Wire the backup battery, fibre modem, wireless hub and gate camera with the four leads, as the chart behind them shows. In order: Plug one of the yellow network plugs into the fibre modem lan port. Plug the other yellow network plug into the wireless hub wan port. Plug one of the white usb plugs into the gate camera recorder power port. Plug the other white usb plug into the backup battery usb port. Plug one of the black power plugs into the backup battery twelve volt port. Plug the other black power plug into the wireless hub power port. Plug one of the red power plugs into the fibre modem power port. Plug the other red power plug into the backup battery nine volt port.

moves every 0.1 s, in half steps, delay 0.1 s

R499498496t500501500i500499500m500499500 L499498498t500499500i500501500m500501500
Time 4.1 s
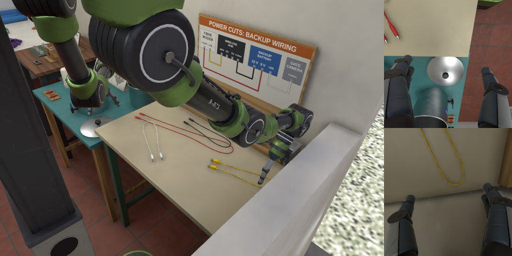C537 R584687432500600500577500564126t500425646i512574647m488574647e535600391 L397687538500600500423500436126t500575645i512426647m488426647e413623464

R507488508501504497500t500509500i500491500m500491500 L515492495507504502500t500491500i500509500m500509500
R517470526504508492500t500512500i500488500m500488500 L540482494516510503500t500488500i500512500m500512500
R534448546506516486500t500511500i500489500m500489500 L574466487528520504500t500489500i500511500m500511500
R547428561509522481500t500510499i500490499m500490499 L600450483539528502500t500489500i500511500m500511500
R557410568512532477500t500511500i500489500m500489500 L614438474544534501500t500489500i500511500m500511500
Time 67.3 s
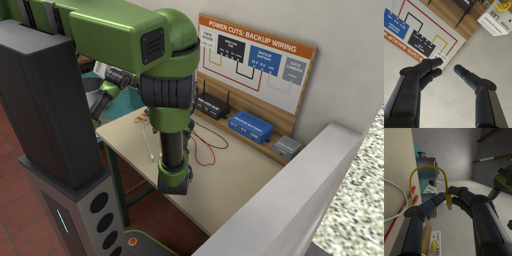C537 R454686529423488562502401483006t500488645i512509647m488513646e491669405 L465643549581507558447552567022t500520646i512481647m488481647e387667439

R515484508505500496500
R534466523510500491500
R561450539513502488500
R580446554511504488500
R596458564508510491500
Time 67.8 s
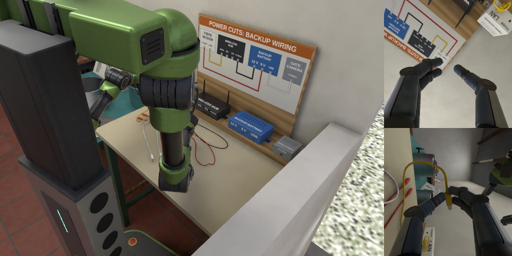C537 R462680534423489562496403478006t500488645i512509647m488513646e493668410 L465643549581507558447552567022t500520646i512481647m488481647e387667439

R605476567501514497500 L499498496
R609502564495518504500 L499498496
R609524558488520508500
R607546548485524511500
R601560535485528511500
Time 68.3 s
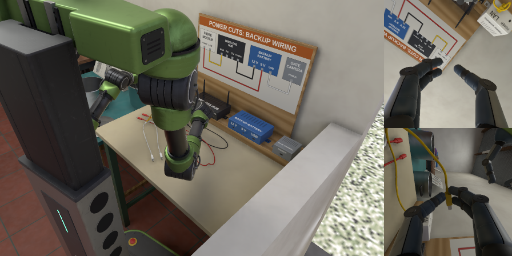C537 R486682549432490573496402483006t500488645i512509647m488513646e498665422 L465643548581507558447552567022t500520646i512481647m488481647e387667439

R583560522486526509500t500510496i500491496m500492497
R561552508490522503500t500511495i500490495m500491496
R536534501i500489495m500490496
Rt500508497i500492497m500493498
hold
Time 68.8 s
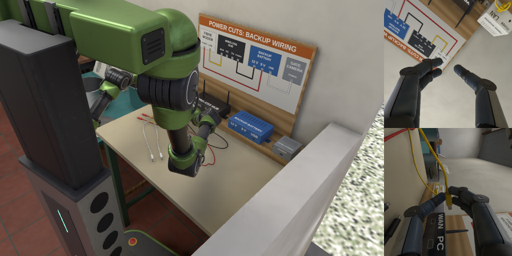C537 R497690551441492580497401488006t500488645i512509647m488513647e500665423 L465643548581507558447552567022t500520646i512481647m488481647e387667439

hold
hold
hold
hold
hold
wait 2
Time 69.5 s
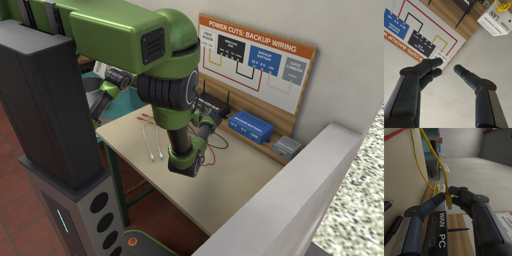C537 R497690551441493580497401489006t500488645i512509647m488513647e500665423 L465643548581507558447552567022t500520646i512481647m488481647e387667439

hold
R506516505492500501500
R509530510485498499500
R515536514480498498500
R515534514478496497500
R515524514479496498500
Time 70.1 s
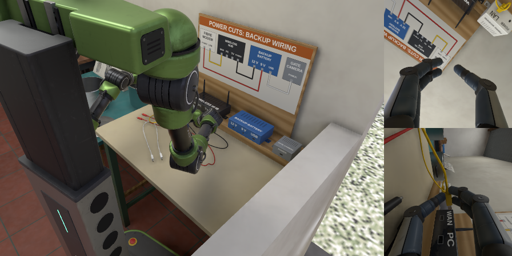C537 R499696553440502580496400499006t500488645i512509647m488513647e502663428 L465643548581507558447552567022t500520646i512481647m488481647e387667439

R514516512479498498500
R514508510482498497500
R512502511485498499500
R511500509
R509498508
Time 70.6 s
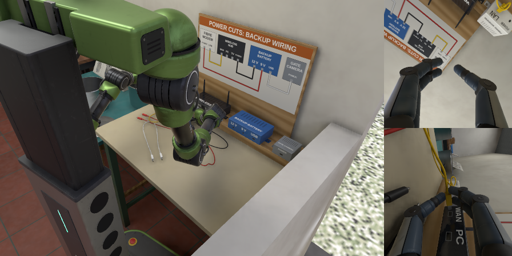C537 R501698555439510578495401510006t500488645i512509647m488513647e505660434 L465643548581507558447552567022t500520646i512481647m488481647e387667439

R506500505497500499500
hold
hold
hold
Rt500509496i500491496m500492497
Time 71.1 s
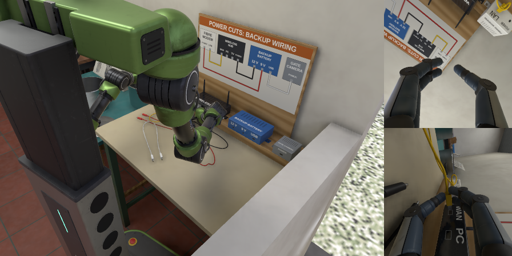C537 R502698556439512578495401511006t500488645i512509647m488513647e505660435 L465643548581507558447552567022t500520646i512481647m488481647e387667439

Rt500508497i500492497m500493497
Ri500491497
Rt500510496i500490496m500492497
Rt500511495m500491496
R502498499502500499500t500512495i500489495m500490496
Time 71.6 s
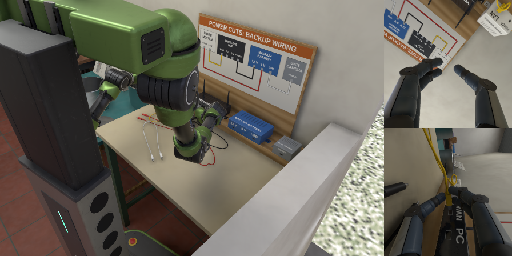C537 R502698556439512578495401511006t500488645i512509647m488513647e505660435 L465643548581507558447552567022t500520646i512481647m488481647e387667439

R506500505504498501500t500510496i500490496m500491497
R509500508507498502500t500512495i500489495m500490496
R512502511508498504500
R512504511509498508500
R509506510512498511500
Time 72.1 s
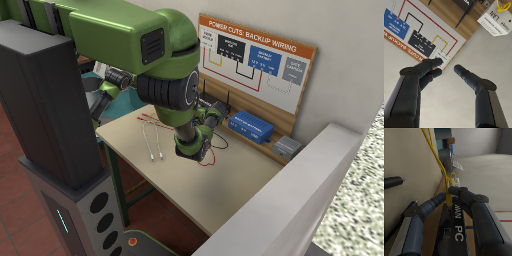C537 R504698558438508578497400507005t500489645i512509647m488513647e507658437 L465643548581507558447552567022t500520646i512481647m488481647e387667439

R506506506512500513500
R504508505515500514500
R505508503514500512500
R506510505514502512500
R506510506512502513500
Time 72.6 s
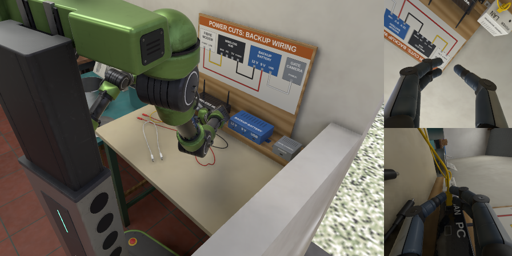C537 R505698559437498578503400500005t500490645i512511647m488513647e509656440 L465643548581507558447552567022t500520646i512481647m488481647e387667439

R506510505512502513500
R505510503510502512500
hold
R506498505
hold
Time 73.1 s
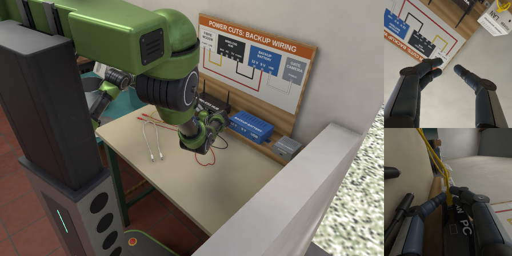C537 R505699560437491577509400495005t500490645i512510647m488514647e510655442 L465642548581507558447552567022t500520646i512481647m488481647e387667439

hold
R505500503
R506500500
hold
R509500501
R511500503
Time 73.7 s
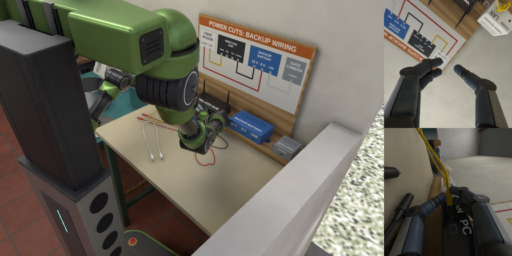C537 R505699560437491577509401495005t500490645i512510647m488513647e510655442 L465643548581507558447552567022t500520646i512481647m488481647e387667439

R512500505
hold
hold
hold
hold
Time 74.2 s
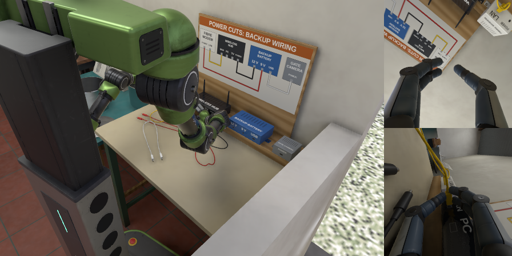C537 R506699560438491578509401495005t500489645i512509647m488513646e511655442 L465643548581507558447552567022t500520646i512481647m488481647e387667439

Rt500518491i500482492m500483493
R507500502t500525485i500476488m500477489
R510500505t500526484i500475487
R513500507
R516500510504502501500i500476488
R519500513
R519500515504504499500
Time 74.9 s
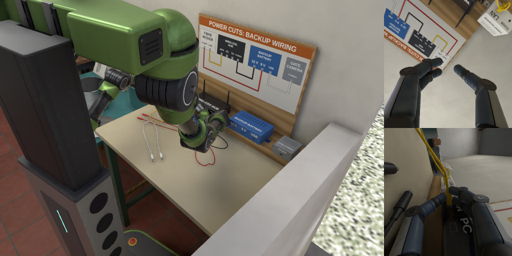C537 R506699560438491578509400495004t500490644i512509647m488513646e511654443 L465642548581507558447552567022t500520646i512481647m488481647e387667439

R522500516
R523498518
R525498519503504501500
R525498519
hold
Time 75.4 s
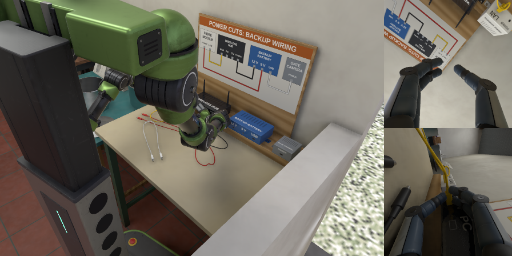C537 R507699561439492579508400496004t500490644i512509647m488513646e512653444 L465642548581507558447552567022t500520646i512481647m488481647e387667439

hold
hold
hold
R511498507503500501500
R504498501
R501498497503498501500
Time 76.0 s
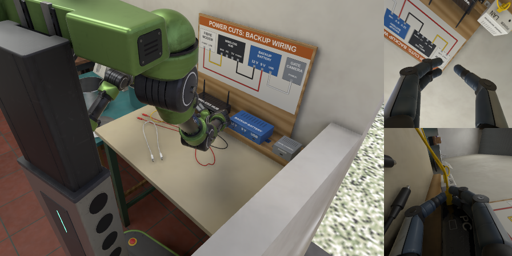C537 R507699561438491578508400495004t500490644i512509647m488512646e512653444 L465642548581507558447552567022t500520646i512481647m488481647e387667439

R501498496
R498498494
hold
hold
hold
R501500497
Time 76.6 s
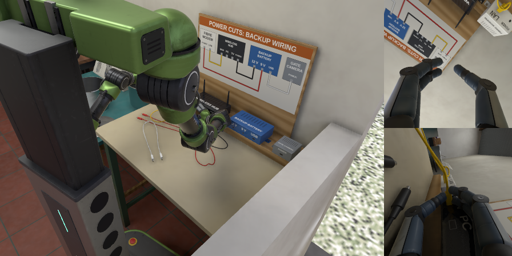C537 R507699561438491578508400495004t500490644i512509647m488512646e511654443 L465643549581507558447552567022t500520646i512481647m488481647e387667439

hold
R502500499
hold
hold
hold
hold
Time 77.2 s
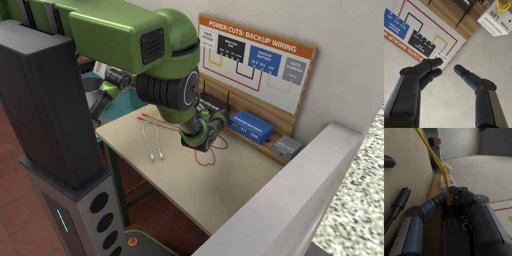C537 R507699561438491578508400495004t500490644i512509647m488512646e511654443 L465643548581507558447552567022t500520646i512481647m488481647e387667439

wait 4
R501496497t500525485
Rt500519489i500482491m500483492
Rt500505497i500496497m500495497
R501496497t500493501i500507500m500504500
R506496492t500492501i500510500m500506500
R512498486t500491502i500510501m500507501
R516498478t500492501m500504501
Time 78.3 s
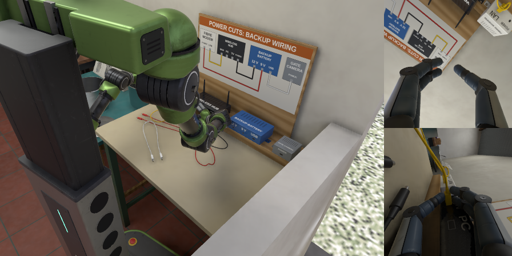C537 R508698561438491578508400495014t500484645i512515646m488516646e511654443 L465643548581507558447552567022t500520646i512481647m488481647e387667439

R520494471i500502500
R516484464t500495500
R508472458i500499500m500499500
R497454457t500499500
R487436458t500503500
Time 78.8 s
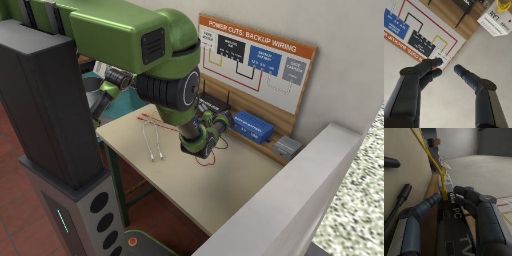C537 R510694554438491578508400495024t500477646i512518647m488518647e510659435 L466643548581507558447552567022t500520646i512481647m488481647e387667439

R480414462
R476396466
R477392474
R483402480
R488432487
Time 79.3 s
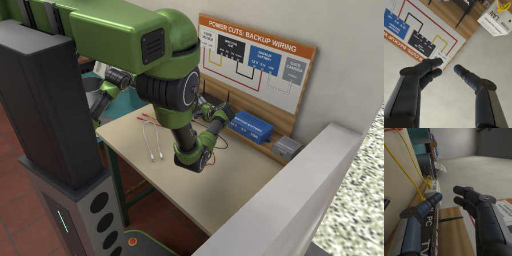C537 R506675548438491578508400495021t500480646i512518647m488518647e505663425 L465643548581507558447552567022t500520646i512481647m488481647e387667439

hold
R496486495
hold
hold
hold
R515490481501508491500t500499500i500501500m500501500 L490516480507500508500t500499500i500501500m500501500
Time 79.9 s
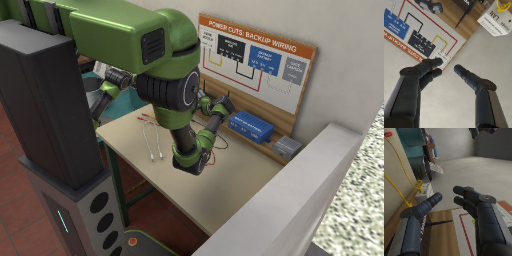C537 R506671547438490578509401495021t500480646i512518647m488518647e505664425 L465643548581507558447552567022t500520646i512481647m488481647e387667439

R530480461503516482500 L477534461513502521500
R548466434505526469500 L461556437519504534500
R559456416506534460500 L449570420523506545500
R566452405508540453500 L444580409523510552500
R570450402511542448500 L443582407519514555500
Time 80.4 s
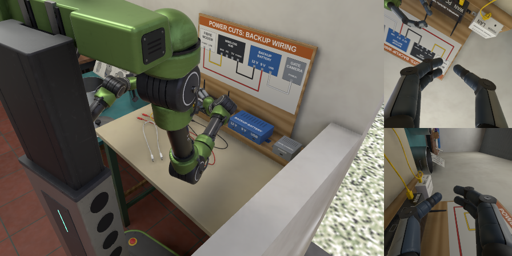C537 R514666537449499586490401492022t500480646i512519647m488519647e499668411 L459652539580517558440534573020t500519646i512482647m488482647e375660425

R570448402510544444500 L442584409516516556500
R570448402510544444500 L442584409512518557500
R570448402507542443500 L441584407508522558500
R570448402507542443500 L443582405506524559500
R570448402505542442500 L441580406504526558500
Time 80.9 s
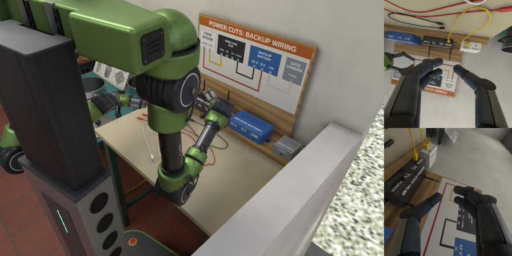C537 R529656518478507597451413496022t500480646i512519647m488519647e489669394 L447670520574544550443502582020t500519646i512482647m488482647e358646411

R570450404503544442500 L441580406501530556500
R570450404499544444500 L441578406499534557500
R569452407498544448500 L441574407497536556500
R559460421499538456500 L448560422496532547500
R544468440500530466500 L458544440497526537500
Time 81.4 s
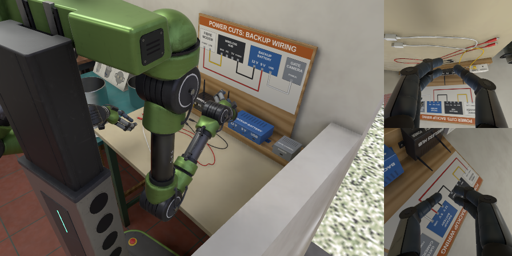C537 R544646498511509599423438515022t500480646i512519647m488519647e480668381 L435687500561571535466483593020t500519646i512482647m488482647e340633411

R526482464500518479500 L474526464499518523500
R514492483
hold
R503500497 L501502497
hold
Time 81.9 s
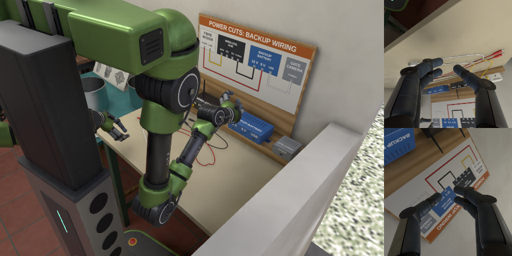C537 R549643492522508597418447523022t500480646i512519647m488519647e478667378 L431692494554579529478480595020t500519646i512482647m488482647e335630415

hold
hold
hold
hold
R503502501 L504500501
hold
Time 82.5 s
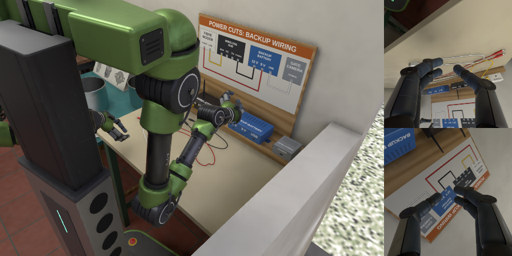C537 R549643492522507597418447523022t500480646i512519647m488519647e478667378 L431692494554579529478480595020t500519646i512482647m488482647e334630416

hold
L502500499
hold
hold
hold
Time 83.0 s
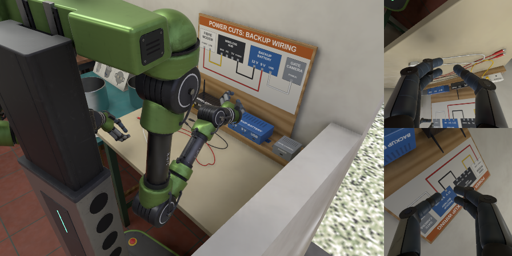C537 R549643492522508597418447523022t500480646i512519647m488519647e478667378 L431692494554579529478480595020t500519646i512482647m488482647e333630418

R500496500 L500496500
R500484500e500484500 L500484500e499484503
R500466500e500466500 L500466500e497466503
R502450499e500452500 L500450500e497452503
R502446499e500446500 L500444500e499446503
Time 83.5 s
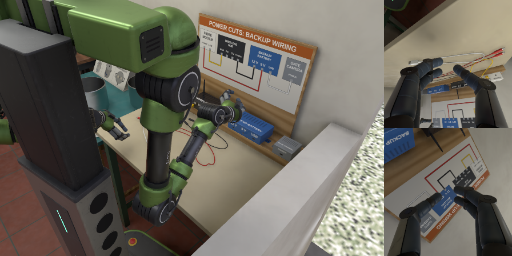C537 R549640492522507597418447523022t500480646i512519647m488519647e478663378 L431688494554579529478480595020t500519646i512482647m488482647e333626419

R502450499e499446498 L502450499e501448502
R500466500e499460496 L502464499e500462500
hold
hold
L500498500
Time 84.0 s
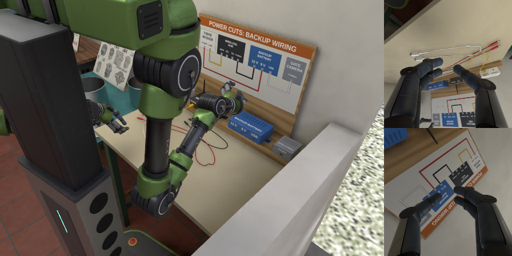C537 R549633492522508597418447523022t500480646i512519647m488519647e478656378 L431681494554579529478480595020t500519646i512482647m488482647e333619419

hold
hold
hold
B500500498
B499501492
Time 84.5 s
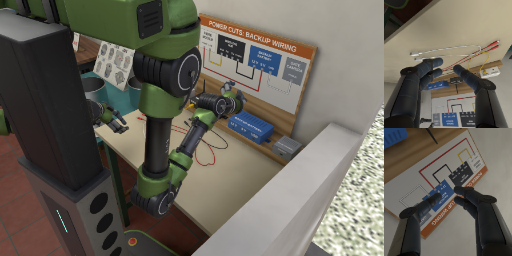C537 R550632492523507597418447523022t500480646i512519647m488519647e478656378 L432681494554579529478480596020t500519646i512482647m488482647e333619419

B497503484
R499498498 B496505476
B496506468
B495507461
B493508454
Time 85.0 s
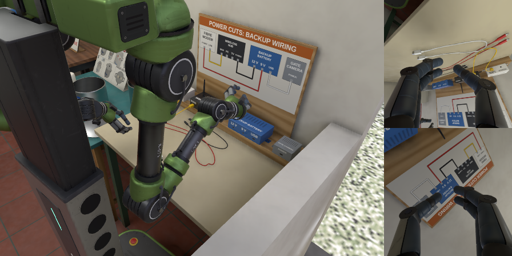C537 R554632477534508594421447533022t500480646i512519647m488519647e471656373 L438681493557579522490480597020t500519646i512482647m488482647e331619429

B492510447
B492511441
B491512436
B490513432
B490514428
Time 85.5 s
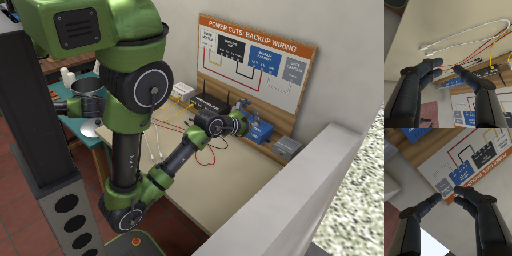C537 R559632450553507584430447549022t500480646i512519647m488519647e454656365 L448681490561579509511480597020t500519646i512482647m488482647e330619452

B490514424
B489514421
B489515420
B489515419
B489515418
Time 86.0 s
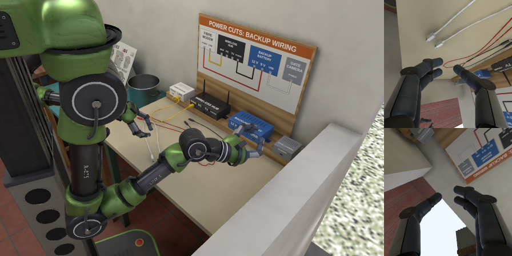C537 R555632411576507565448447567022t500480646i512519647m488519647e429656362 L462681483561579491539480590020t500519646i512482647m488482647e338619481

B489515419
B489515421
B489514424
B490514427
B491513430
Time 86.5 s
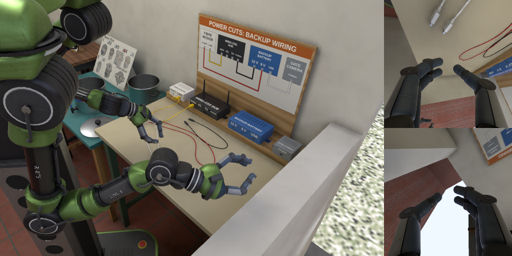C537 R539632375592507539470447580022t500480646i512519647m488519647e405656365 L472681472555579473564480574020t500519646i512482647m488482647e353619507

B491512434
B491511440
B492510446
B493509452
B494508459
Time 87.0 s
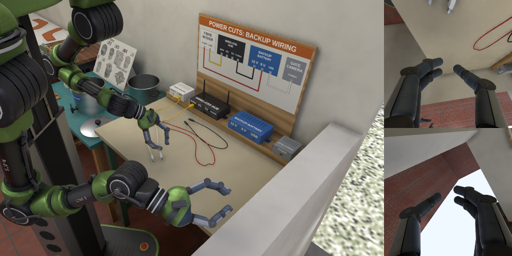C537 R522632352598507518489447584022t500480646i512519647m488519647e389656373 L477681461548579462579480558020t500519646i512482647m488482647e369619522

B495506466
B497505474
B498503481
B498502489
hold
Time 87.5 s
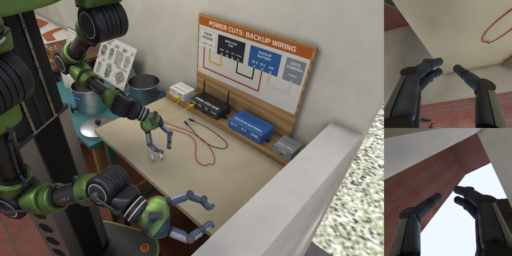C537 R513632344599508508497447585022t500480646i512519647m488519647e382656377 L479681457544579457584480550020t500519646i512482647m488482647e377619527

R499500498
hold
hold
L488510510509502508500
L476522524519504515500
L459536542533508525500
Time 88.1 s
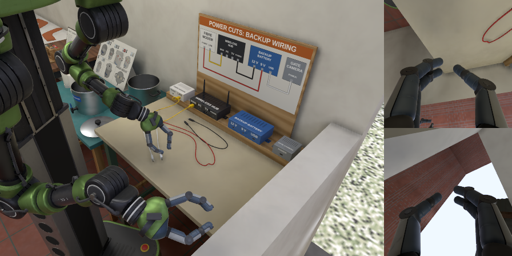C537 R513632344599508508497447585022t500480646i512519647m488519647e382656377 L478681458542581459585481550020t500519646i512482647m488482647e376619527

L448550554542510533500
L440562563548512539500
L440572563548516539500
L450566554543516535500
L463556541532514528500
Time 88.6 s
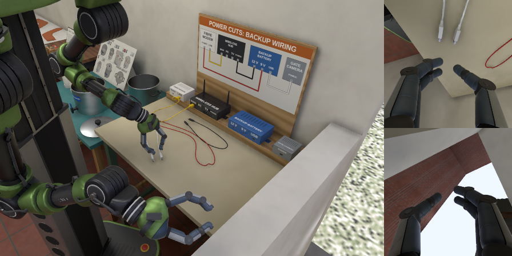C537 R513632344599507508497447585022t500480646i512519647m488519647e383656377 L466695471517598486592489536020t500519646i512482647m488482647e371620519

L479534526520508517500
L490518514
hold
hold
hold
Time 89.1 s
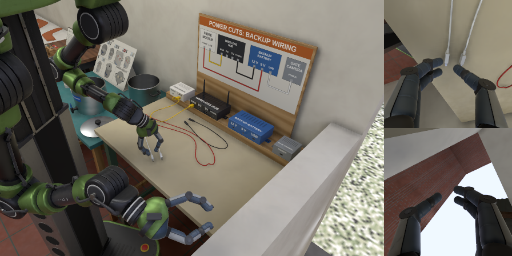C537 R513632344599507508497447585022t500480646i512519647m488519647e383656377 L463699475509599494594493532020t500519646i512482647m488482647e371622516

hold
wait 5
L497514505500502500500
L495528510500504500500
L495536510500504500500
L495532506
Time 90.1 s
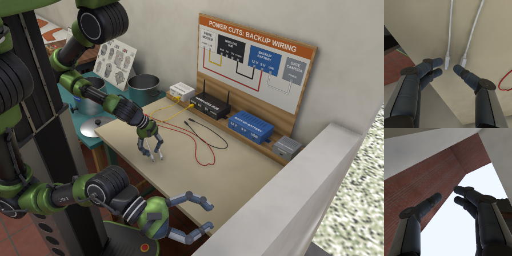C537 R513632344599507508497447585022t500480646i512519647m488519647e383656377 L462703476509599494595493531020t500519646i512482647m488482647e366622508

L498530501
L500526500
L501522502
L501518502
L500514500
